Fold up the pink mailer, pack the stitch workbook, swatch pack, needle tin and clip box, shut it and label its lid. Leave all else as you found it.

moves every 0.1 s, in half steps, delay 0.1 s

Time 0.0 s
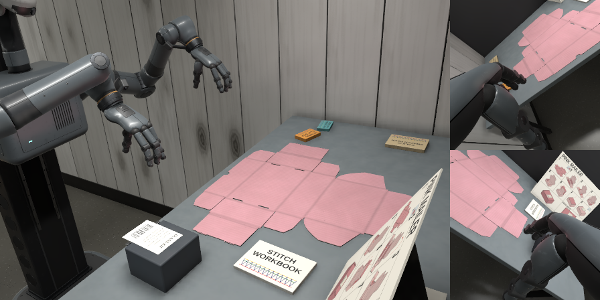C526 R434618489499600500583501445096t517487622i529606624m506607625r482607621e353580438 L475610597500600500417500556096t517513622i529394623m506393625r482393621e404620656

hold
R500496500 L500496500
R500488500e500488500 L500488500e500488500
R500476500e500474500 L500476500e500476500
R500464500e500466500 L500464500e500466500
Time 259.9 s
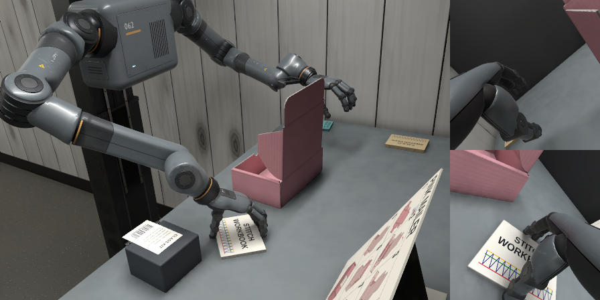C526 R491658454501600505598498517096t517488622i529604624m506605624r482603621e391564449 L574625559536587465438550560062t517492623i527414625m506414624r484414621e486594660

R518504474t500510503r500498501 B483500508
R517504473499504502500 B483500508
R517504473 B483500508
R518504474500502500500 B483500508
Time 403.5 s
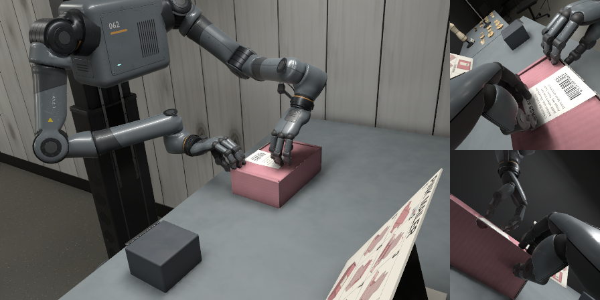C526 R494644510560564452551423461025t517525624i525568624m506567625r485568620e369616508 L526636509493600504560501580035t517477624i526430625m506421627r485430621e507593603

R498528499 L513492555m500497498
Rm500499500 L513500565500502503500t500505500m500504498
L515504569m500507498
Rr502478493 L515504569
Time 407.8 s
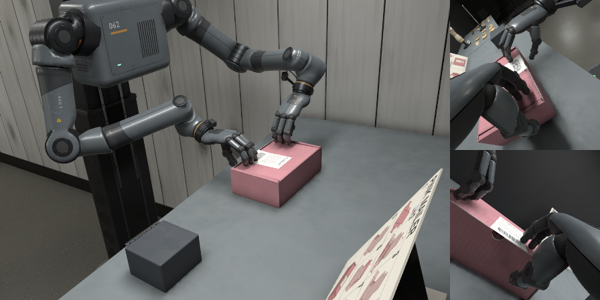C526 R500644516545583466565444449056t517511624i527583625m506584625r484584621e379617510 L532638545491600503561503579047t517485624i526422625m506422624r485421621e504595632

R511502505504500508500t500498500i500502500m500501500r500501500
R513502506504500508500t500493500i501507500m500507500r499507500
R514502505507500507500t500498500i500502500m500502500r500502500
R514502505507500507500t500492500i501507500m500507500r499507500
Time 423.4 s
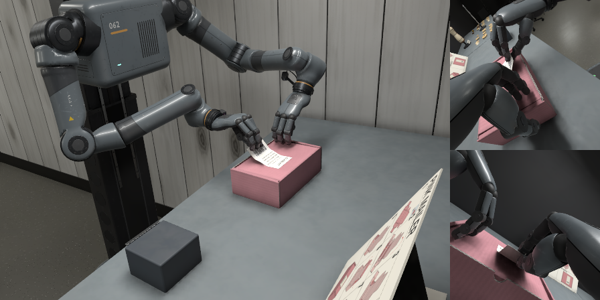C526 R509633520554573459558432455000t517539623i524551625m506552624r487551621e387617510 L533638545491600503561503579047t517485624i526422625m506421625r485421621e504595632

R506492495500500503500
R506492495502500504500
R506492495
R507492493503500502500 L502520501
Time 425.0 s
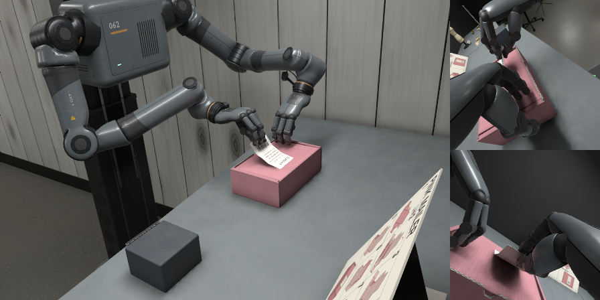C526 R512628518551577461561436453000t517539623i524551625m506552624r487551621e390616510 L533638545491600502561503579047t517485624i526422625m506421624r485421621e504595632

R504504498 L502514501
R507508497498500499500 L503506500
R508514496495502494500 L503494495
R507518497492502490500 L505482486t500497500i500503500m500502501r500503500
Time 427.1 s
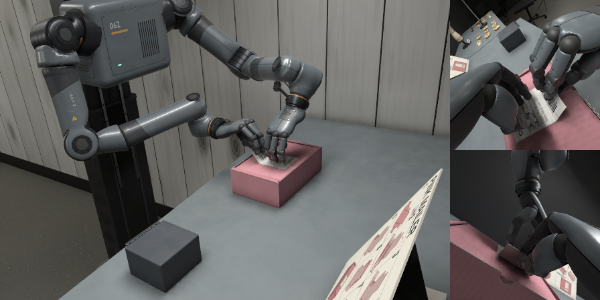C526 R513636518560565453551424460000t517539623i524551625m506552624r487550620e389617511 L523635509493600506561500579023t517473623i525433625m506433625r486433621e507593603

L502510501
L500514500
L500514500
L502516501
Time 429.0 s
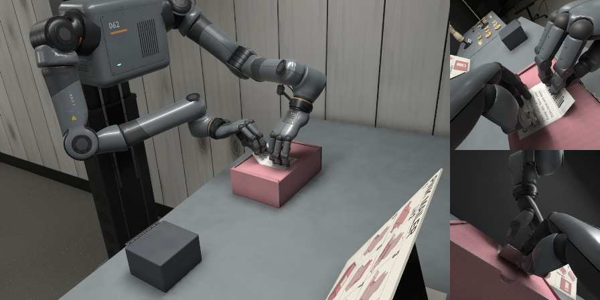C526 R513636518560565453551424460000t517539623i524551625m506552624r487550621e389617511 L526637506493600505562501579021t518472623i525433625m506436623r486433621e507592599

L516524494t497501501m500491505r500499500
Lm500490505
Lt497503500r500500501
Lt497503500m500489505r500501500
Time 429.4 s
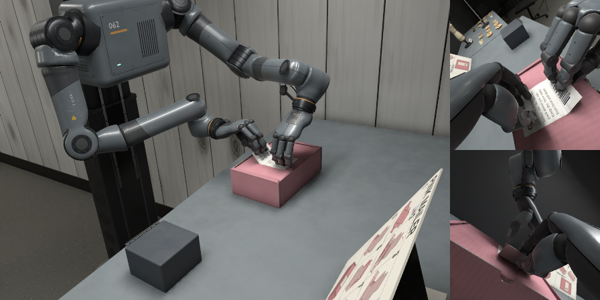C526 R513636518560565453551424460000t517539623i524551625m506552624r487550621e389617511 L527637506493600505561501579020t518471624i525433625m506436623r486432621e507591598

Lt497504500
Lm500488505
hold
Lt498503501m500487506
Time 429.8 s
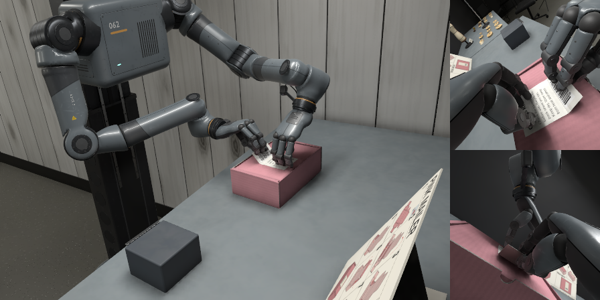C526 R513636518560565453551424460000t517539623i524551625m506552624r487550621e389617511 L527637505493600504561501579021t516472623i525433625m506435623r486433621e507591598

R504500498 Lm500487506
R505500496t501506498i500496498m500498499 Lm500486506
R505498496t501500500i500501500m500500501r500499500 Lt499504500
R505498496t500499500m500501500r500501500 Lm500485506
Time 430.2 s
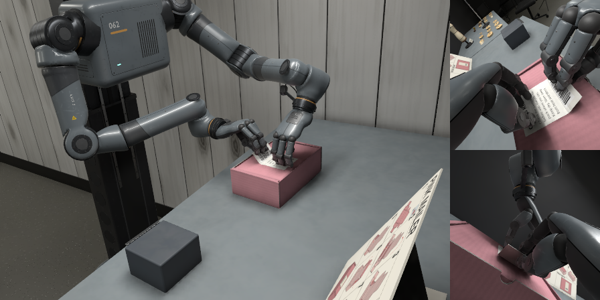C526 R513636518560565453551424460000t517538623i524551625m506552624r487550621e389617511 L527637505493600504561501579022t516473624i525433625m506435624r486433621e507591598

R505498496t500499500i500502500m500502500r500502500
R508498496i500501500m500501499r500501500 Lt500502500m500484506
R508496496t500501499m500502500r500502500 Lt501501500
R506498495t500497499i501505500m500506500r500505500 Lt501500500
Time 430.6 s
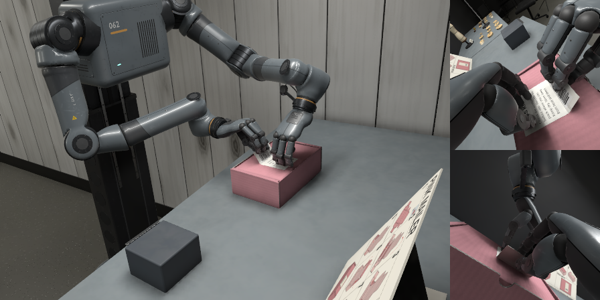C526 R514635518560565453551424460002t517535624i524553625m506553624r487551621e389617511 L527637506493600504561501579025t515476624i525433625m506435624r486433621e507591598

R506498495t500490499i501513500m500512500r499514500 Lt502499500m500483506
R505498496t501496499i501508500m500506500r499508500
R505500496t501492499i501510500m500508500r499510500 Lt501498500m500483506
Rt501494500 Lm500482506
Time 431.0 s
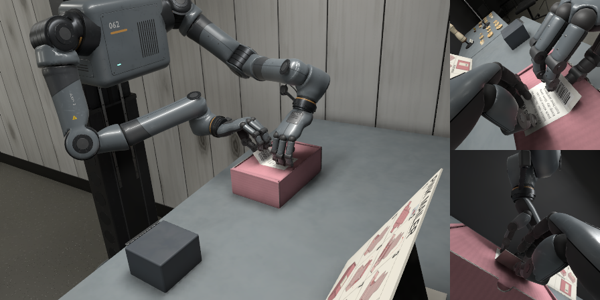C526 R514634517560565453551424460019t517527623i525563625m506563624r486562621e390617511 L527637506493600504561501579024t517475624i525433625m506435624r486433621e507591598

R500504500
R496506502t500496500r500502500 Lt500499500
R494506505t500499500 Lm500481506
R493504507t500501500
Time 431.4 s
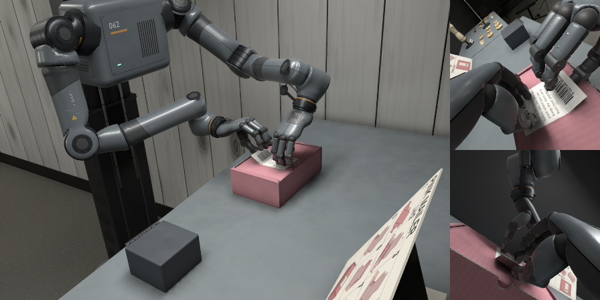C526 R513635518560565453551424460029t517520623i525567625m506566624r486567621e389617511 L527637506493600504562501579023t517473624i525433625m506435624r486433621e507591598

R489502509t500502500
R489500509 L504524501
R490500510t499501499 Lm500480506
Rt499501499
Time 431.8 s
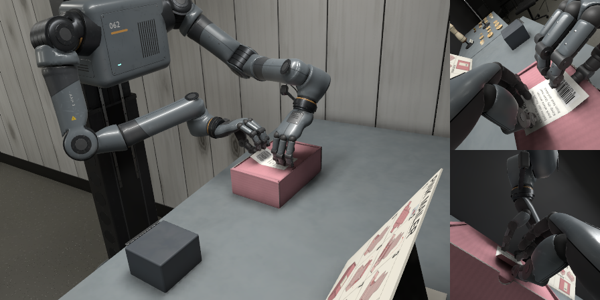C526 R512635519560564453551424461027t518522624i525567625m506566624r486567621e388617511 L528637506493600504562501579023t517473624i525433625m506434624r486433621e507591598

Rt499502499 L502524501
hold
hold
hold
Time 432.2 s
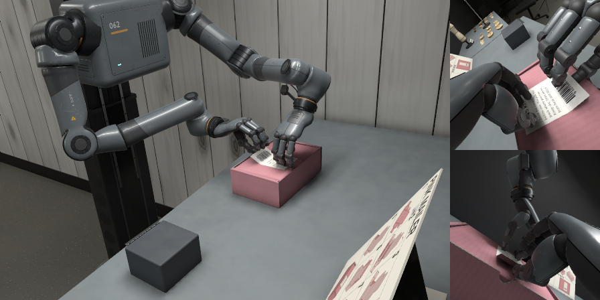C526 R511635520560565453551424461026t517524623i525567625m506566624r486567621e387617512 L528637506493600504561501579024t517473624i525433625m506433625r486433621e507591598

R497502500t500501500
R497502500t500502501
R496502499
R494502501
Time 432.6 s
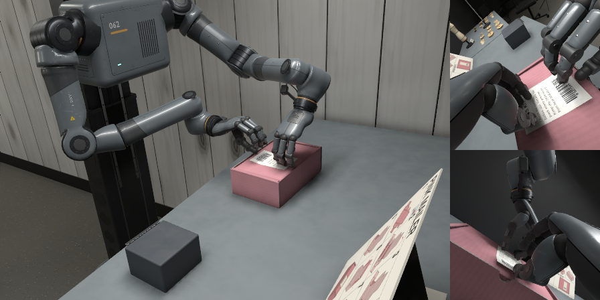C526 R510634521560565453551424460024t517526624i525567625m506566624r486567621e386617512 L528637506493600504561501579024t517473624i525433625m506432625r486433621e507591598

R494502501t500501500
R496502502 Lm500483505
R496502502
R495502504
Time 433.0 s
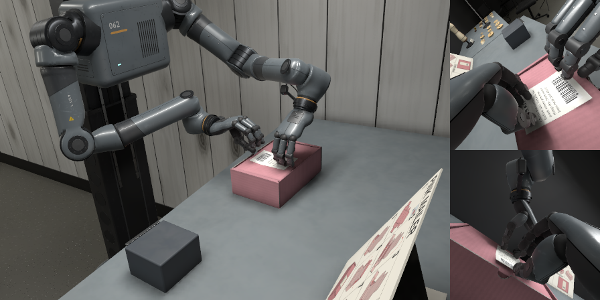C526 R508634522560565453551424460023t517527624i525567625m506566624r486567621e385618512 L528637506493600504561501579024t517473624i525433625m506432625r486433621e507591598

R496502502
hold
Lm500484505
hold
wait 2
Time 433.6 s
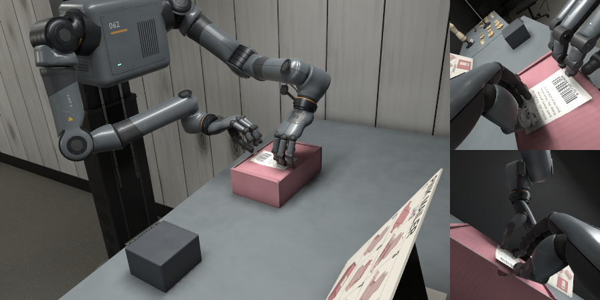C526 R507634523560565453551424460023t517527624i525567625m506566624r486567621e384618512 L528637506493600504561501579024t517473624i525433625m506432625r486433621e507591598

hold
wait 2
R498502499t500499500i500501500m500502500r500502500 Lm500485505
R492502504
R482502512i500501500
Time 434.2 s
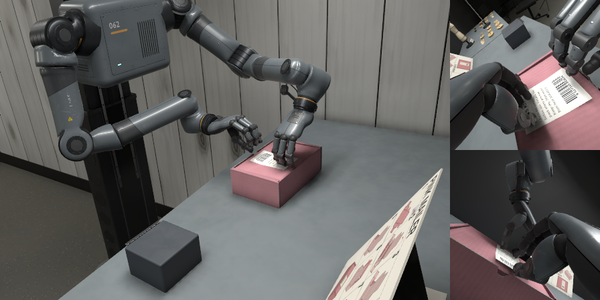C526 R506634524560565453551424460025t517526624i525567625m506568624r486568621e383618513 L528637506493600504561501579024t517473624i525433625m506432625r486433621e507591598

R475504519
R473516520
R479528519502500501500
R487542515
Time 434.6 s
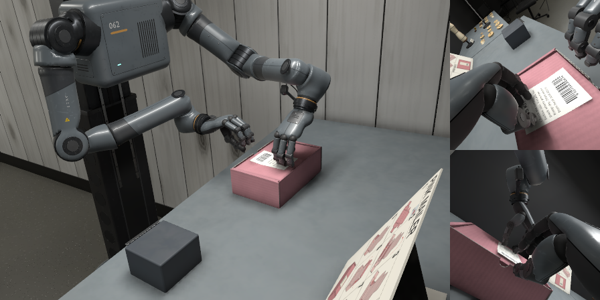C526 R500637528560565454552424460026t517526624i525568625m506568624r485569621e379618515 L528637506493600504561501579024t517473624i525433625m506433625r486433621e507591598

R492552514503500502500
R499550509 Lm500486505
R501542506500498503500
R508528499
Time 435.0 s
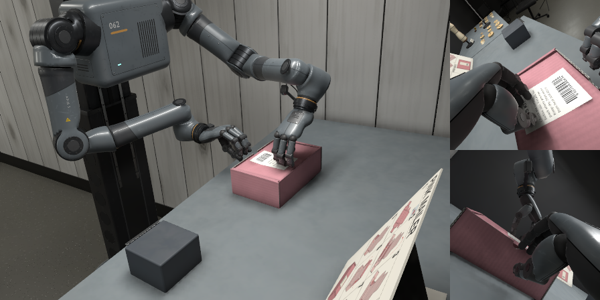C526 R498646531559566454552425459026t517526624i525568625m506568624r485569621e379619517 L528637506493600504561501579024t517473624i525433625m506433625r486433621e507591598

R513516492502500501500
R514506490
R511504491
hold
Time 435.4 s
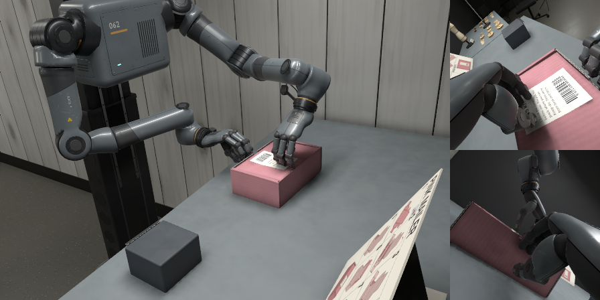C526 R500648530559567455553425459026t517526624i525568625m506568624r485569621e381619517 L528637506493600504561501579024t517473624i525433625m506433625r486433621e507591598

hold
hold
L497522505505500503500m500486504
L491520509504500505500
L482520515503500507500
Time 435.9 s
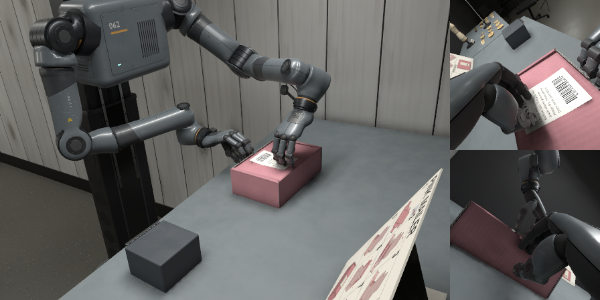C526 R501648530559567455553426459026t517526624i525568625m506568624r485569621e381619517 L528637506492600503561502579024t517473624i525433625m506432625r486433621e507592599

L476518520
L473518520m500489504
L473518520m500492504
L476518520m500495503
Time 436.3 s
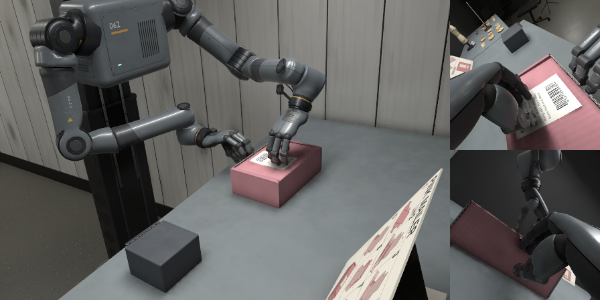C526 R501648530559567455553426459026t517526624i525568625m506568624r485569621e381619517 L523637509491600502561504579027t517473624i525433625m506427626r486433621e506595604

L475518522m500496503
L475518522m500498502
L475518522m500500502
L477518523m500501501
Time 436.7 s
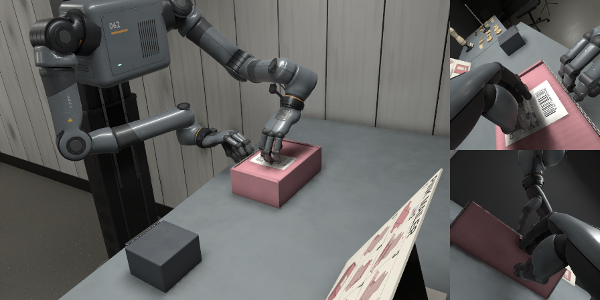C526 R501648530559567455553426459025t517526624i525568625m506568624r485569621e381619517 L519637512491600502561504580027t517473624i525433625m506427627r486433621e505596608

L477516523m500502501
L477516523m500502500
L478516521m500502500
Rm500500501 L479516519m500501500
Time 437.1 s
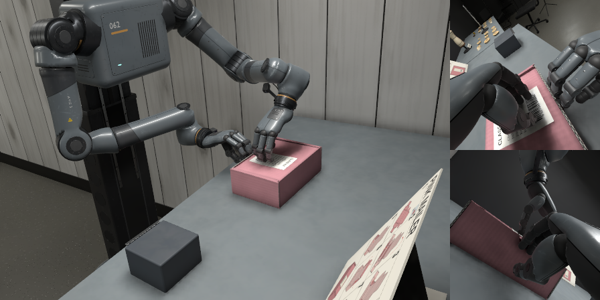C526 R501648530559567455553426459025t517526624i525568625m506568624r485569621e381619517 L514637516490599503561504579024t517473624i525433625m506431625r486433621e503599614

L484514516m500500501
L490514510m500499501
L495514507
hold
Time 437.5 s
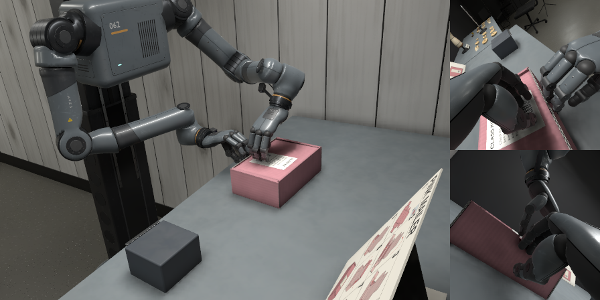C526 R501648530559567455553425459025t517526624i525568625m506568625r485569621e381619517 L512637518490599503561503579023t516473624i525433625m506434624r486433621e502600615

hold
R498500503e502498494 L499506504
R492498504t500497500i500502500m500502499r500502500 L499496504
R483490503t500492500i501508500m500508499r499507500 L501478506503500500500
R476484500t500487500i501513500m500513500r499513500 L503458507t500503500i500497500m500496501r500497500
